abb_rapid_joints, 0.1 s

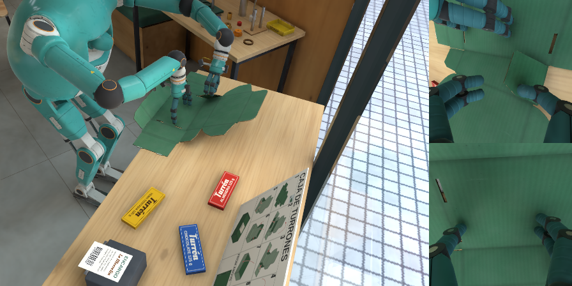R joints 96 41 -67 96 72 -89 -14, 520 -42 19, 11 1 -99, 2 100 1, 111, tips 0 -65 145, 12 64 146, -12 63 146. L joints 99 47 -65 71 104 -70 -48, 613 46 73, 0 -49 -87, -1 87 -49, 47, tips 0 33 129, 12 -31 131, -12 -31 131. Torso joints 395. Base. Camera 932 -1085 959, -17 69 -70, 94 33 10
T_ROB_R: MoveAbsJ [95.6,40.7,-66.7,95.9,72.4,-89.4,-14.5], vmax, fine, tool0;
T_ROB_R: g_MoveTo 111.2;
T_ROB_R: Set_thumb [0.0,-64.7,145.3];
T_ROB_R: Set_index [11.5,63.8,146.5];
T_ROB_R: Set_middle [-11.5,63.5,146.2];
T_ROB_L: MoveAbsJ [98.5,47.0,-64.8,71.4,104.2,-70.3,-48.0], vmax, fine, tool0;
T_ROB_L: g_MoveTo 46.7;
T_ROB_L: Set_thumb [0.0,32.5,128.9];
T_ROB_L: Set_index [11.5,-31.3,131.0];
T_ROB_L: Set_middle [-11.5,-31.3,131.0];
Set_torso [395.5];
Set_base [0.0,0.0,0.0];

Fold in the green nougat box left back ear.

T_ROB_R: MoveAbsJ [95.2,39.9,-67.9,95.4,71.6,-89.5,-14.2], vmax, fine, tool0;
T_ROB_R: g_MoveTo 96.3;
T_ROB_R: Set_thumb [0.0,-60.0,146.4];
T_ROB_R: Set_index [11.5,56.0,148.4];
T_ROB_R: Set_middle [-11.5,63.3,146.7];
T_ROB_L: MoveAbsJ [99.4,42.2,-65.9,65.0,103.3,-70.5,-46.2], vmax, fine, tool0;
T_ROB_L: g_MoveTo 45.0;
T_ROB_L: Set_thumb [0.0,30.8,128.9];
T_ROB_L: Set_index [11.5,-31.9,130.6];
T_ROB_L: Set_middle [-11.5,-31.9,130.6];
Set_base [0.0,0.1,0.0];
